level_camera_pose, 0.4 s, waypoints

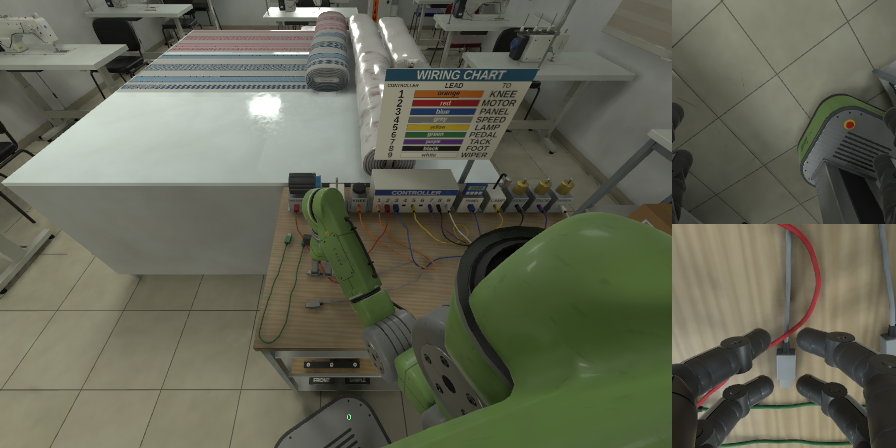R -35 663 401, -3 100 1, -10 0 -99, 16, tips 19 -16 147, 18 16 146, -18 16 147, -18 -16 147. L -565 693 -96, 0 100 0, 61 0 79, 126, tips 18 74 147, 18 -74 147, -18 -74 147, -18 74 147. Base. Head -30 50. Camera 719, 0 76 65, 100 0 0
R491666350497600501490500401016t500500500i500500500m500500500r500500500 L359673226500600500561500579126t500500500i500500500m500500500r500500500 B500500500 E500500

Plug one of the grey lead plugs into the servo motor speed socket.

R488669350527596496487500401016r500499500
